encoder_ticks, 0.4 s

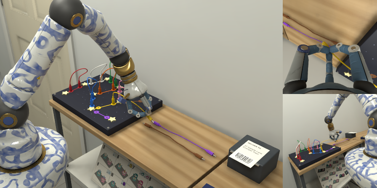R joints 27 32 32 113 -60 46 -32, 520 -104 63, 16 -38 -91, 25 91 -33, 1, tips 0 -9 130, 7 2 133, -10 3 132. Torso joints 543. Base. Camera -247 -901 788, 59 64 -50, 72 -69 -2
2360,2413,2415,3338,1368,2572,1686,1,0,-9,130,7,2,133,-10,3,132,543,0,0,2048

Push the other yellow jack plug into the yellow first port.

2270,2285,2368,3418,1386,2520,2157,0,0,-4,128,-5,-3,124,2,-1,124,543,0,0,2048
